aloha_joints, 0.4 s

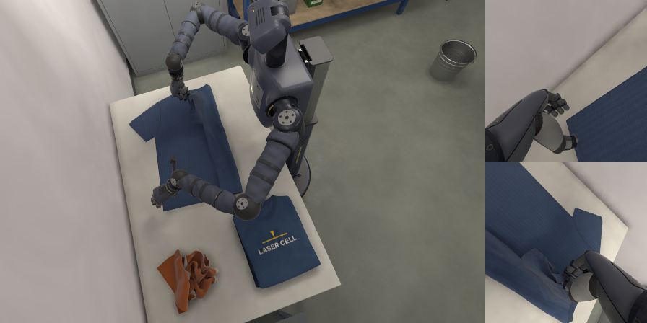R joints 78 62 -84 122 79 -87 57, 397 -234 958, -53 -2 -84, 84 4 -54, 0, tips 14 49 120, 19 60 125, 3 58 124, -12 53 122, -28 56 109. L joints 75 47 -95 94 45 -52 61, 614 220 873, 0 0 -100, -100 6 0, 50, tips 15 -14 124, 21 -79 125, 4 -80 125, -12 -80 122, -27 -82 109. Torso joints 720. Base. Camera 362 736 2113, -9 -42 -90, -96 28 -4
[1.301, 0.822, -1.661, 1.639, 0.783, -0.900, 1.071, 0.52, 0.015, -0.014, 0.124, 0.021, -0.079, 0.125, 0.004, -0.080, 0.125, -0.012, -0.080, 0.122, -0.027, -0.082, 0.109, 1.356, 1.078, -1.460, 2.124, 1.376, -1.512, 0.998, 0.00, 0.014, 0.049, 0.120, 0.019, 0.060, 0.125, 0.003, 0.058, 0.124, -0.012, 0.053, 0.122, -0.028, 0.056, 0.109, 0.720, 0.000, 0.000, 0.000]

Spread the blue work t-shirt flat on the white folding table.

[1.301, 0.822, -1.661, 1.639, 0.783, -0.900, 1.071, 0.52, 0.015, -0.014, 0.124, 0.021, -0.080, 0.125, 0.004, -0.080, 0.125, -0.012, -0.081, 0.122, -0.027, -0.082, 0.109, 1.371, 1.099, -1.442, 2.158, 1.542, -1.631, 1.013, 0.00, 0.020, 0.071, 0.108, 0.020, 0.038, 0.116, 0.005, 0.050, 0.121, -0.012, 0.053, 0.122, -0.028, 0.056, 0.109, 0.720, 0.000, 0.000, 0.000]
